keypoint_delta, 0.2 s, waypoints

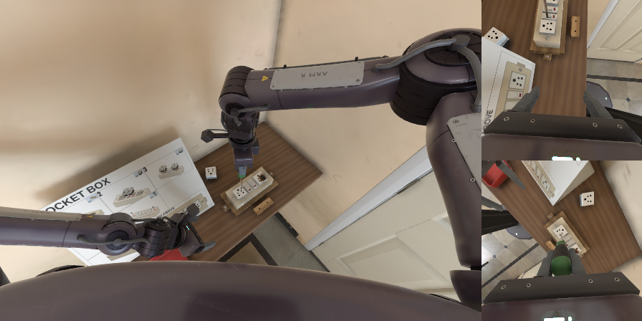R 4 544 335, 0 100 0, -10 0 100, 29. L -119 680 176, 39 87 30, 61 0 -79, 88. Base. Head 4 57. Camera 772, 0 84 55, 100 0 0

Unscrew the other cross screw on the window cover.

R489502492489500528510499469 L500501500 B500500500
